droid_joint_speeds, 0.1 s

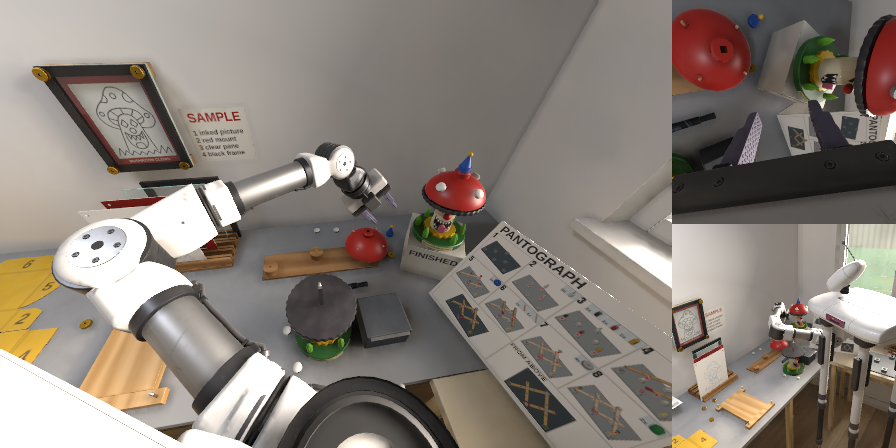R joints -80 103 83 114 62 54 -68, 735 50 1029, 39 -49 -78, 46 -63 62, 56. Torso joints 618. Base. Head 18 43. Camera 249 26 1416, 70 23 -68, 31 -95 0

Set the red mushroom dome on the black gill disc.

[0.50, 0.22, 0.37, -0.52, 0.07, 0.40, 0.05, 0.49, 0.000, 0.000, 0.000, 0.00, 0.00, 0.00]
